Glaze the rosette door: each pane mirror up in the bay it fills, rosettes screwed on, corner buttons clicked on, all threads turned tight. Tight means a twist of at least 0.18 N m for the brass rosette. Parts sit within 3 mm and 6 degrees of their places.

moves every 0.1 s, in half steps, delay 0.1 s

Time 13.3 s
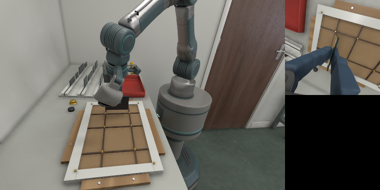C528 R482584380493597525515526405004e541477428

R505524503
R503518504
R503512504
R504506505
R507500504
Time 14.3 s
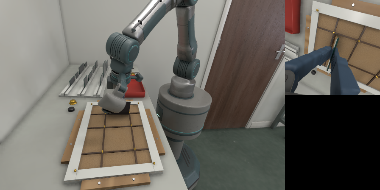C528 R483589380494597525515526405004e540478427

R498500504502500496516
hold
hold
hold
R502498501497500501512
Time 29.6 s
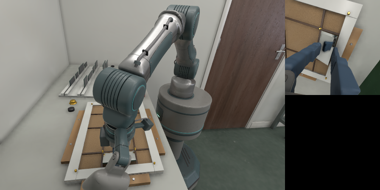C528 R492599322498599514516514402034e535505394

R504494493
R503492495
hold
hold
hold
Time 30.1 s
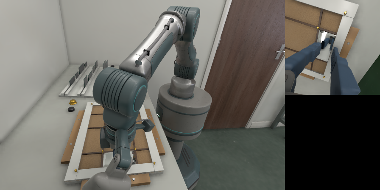C528 R493598320498599514516514402034e535506393

R500484509
R496474520500498500500
R487466554497490501500
R476468590498484499497
R467464619498480499500
R463464630498478499495
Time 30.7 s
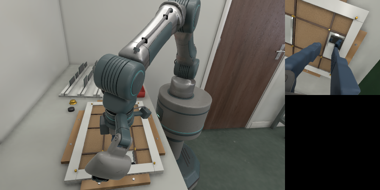C528 R489593333497599513523513404033e536494405

R464464633498476499500
R463462635498476499500
R463464635500472500500
R462466637500470500500
R463470635498466499500
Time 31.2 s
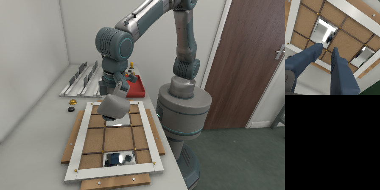C528 R480584366495599509544510411029e539478428

R462472637499462497497
R462474637499458497500
R462476637499456497500
R462476637499454497500
R461476638501454498500
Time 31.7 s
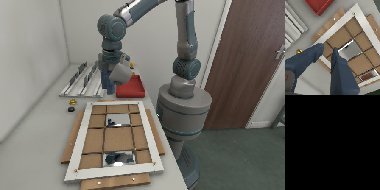C528 R472579396495600505570507429026e543471444

R459476637501454498500
R461478638499454497500
R461478638499456497500
R461480638501460498500
R459482637501464498500
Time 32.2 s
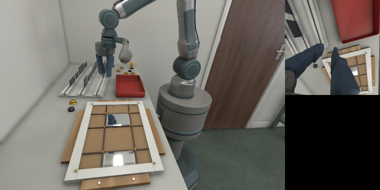C528 R463574430496600501592504461026e546468458

R461486638502466496500
R461488638502470496500
R459490637503472499500
R461490638503474499500
R461492638503476499500
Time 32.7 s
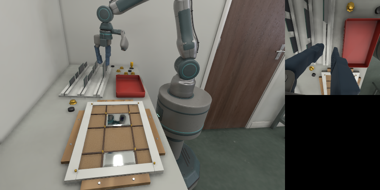C528 R452571468498600499600501491026e540469468

R463492630503478499500
R467498614503480499500
R478510574503488499500
R489520537503494499500
R495518509
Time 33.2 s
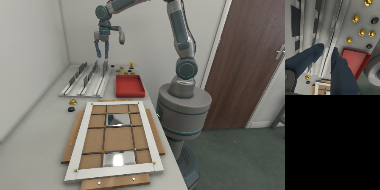C528 R445572494500600499600500507026e532473476

hold
hold
hold
hold
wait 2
R503498495
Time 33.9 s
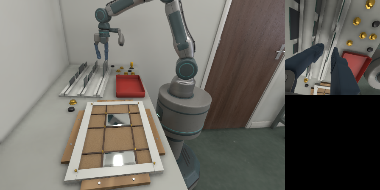C528 R445573495500600500600500508026e531473476

hold
hold
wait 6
R500508500500500500497
R498522499500500500495
R498538499
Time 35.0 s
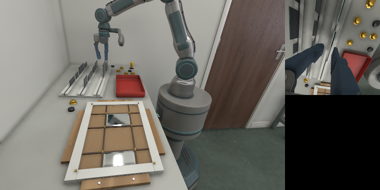C528 R445574494500600500600500508026e531473476

R498544499
R498540499
R498532499
R500518500
R503508499502500501479
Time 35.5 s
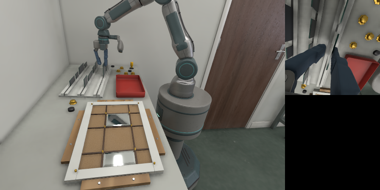C528 R443585494500600500600500508021e526476477

hold
hold
hold
hold
hold
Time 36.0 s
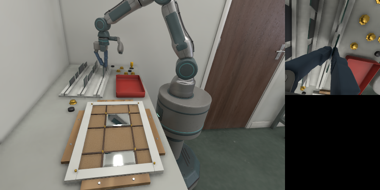C528 R444585495500600500600500508004e526476477

hold
R501486498
R503474499
R503462499
R503456499
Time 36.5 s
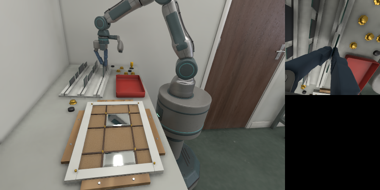C528 R444582495500600500600500508004e528475476

R501452498
R503454495
R506460485
R511468467499500502500
R520482434499498502500
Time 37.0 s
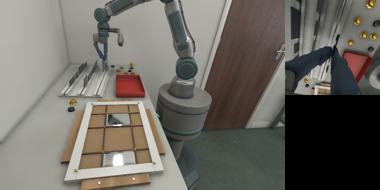C528 R444572492500600500600500508004e532473475

R528494402498498504500
R534500379500498504500
R537502370499498506500
R539502366497498505500
R540502364497498505500
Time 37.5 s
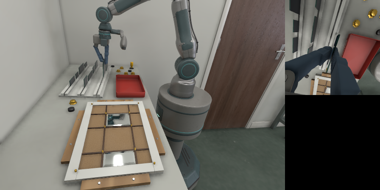C528 R452572463495600500599505509004e542469466

R540502364497498505500
R540502364496498507500
R539502366495496509500
R537502365497496510500
R537502365497496510500
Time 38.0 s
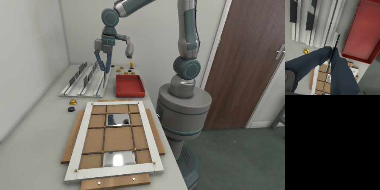C528 R461573430489599499599511511004e549467458

R537500365497496510500
R537500365495496509500
R537502365496498507500
R537502365496498507500
R537502365496496507500
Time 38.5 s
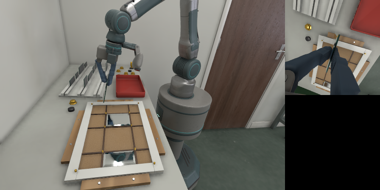C528 R469575396481598498597519513004e549468449

R537500365496496507500
R539502366497498505500
R539502366497498505500
R537502370497498505500
R531506385
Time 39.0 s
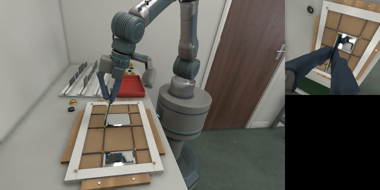C528 R478576362476597497596524515004e547473433

R527512405498498504500
R515522442
R507526474
R500518496
hold
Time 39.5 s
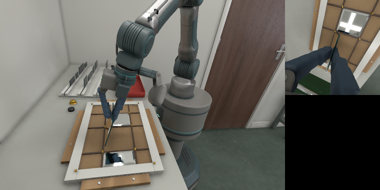C528 R482581349475597496595526516004e545478424

hold
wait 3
R502496505
hold
hold
hold
